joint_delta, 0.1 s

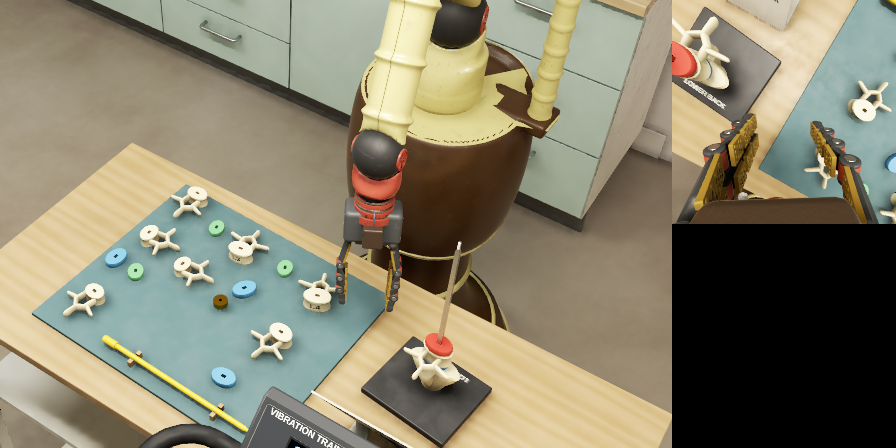R joints -15 16 18 115 10 21 -26, 533 154 132, 15 10 -98, 54 -84 0, 65. Torso joints 194. Base. Camera 1500 678 1417, -60 -37 -72, -57 82 5

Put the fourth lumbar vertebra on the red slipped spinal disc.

R496501496508435492664500 B500500500
